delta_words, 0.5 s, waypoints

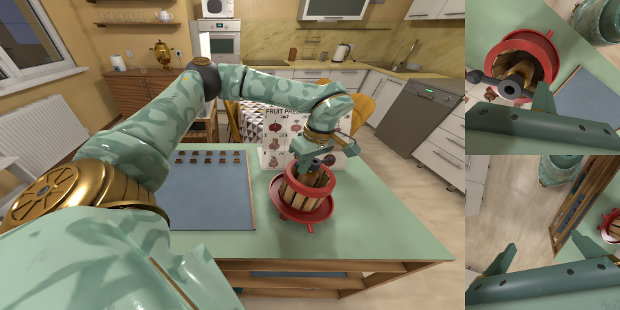R 414 186 -91, 0 100 0, -65 0 76, 110. L 217 343 338, 1 100 0, -93 1 -37, 0. Base. Head 50 40. Camera 564, 0 64 77, 100 0 0

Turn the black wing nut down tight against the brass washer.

R right 0 tipaway 0 L right 35 down 1 away 87 tipleft 1 open 1 B500500500 E497501
